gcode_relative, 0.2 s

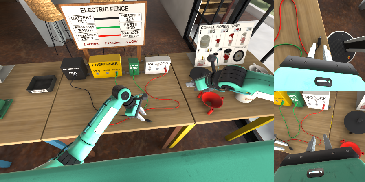R 513 -335 203, 59 20 -78, 34 -94 1, 29. L 428 -78 50, -21 -50 -84, -92 38 1, 26. Base. Camera 128 -10 691, 60 -7 -80, -11 -99 0

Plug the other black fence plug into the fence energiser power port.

T2 G91 G1 X-4.7 Y-12.4 Z-18.0 A-0.5 B-0.4 C-0.4 S25.5
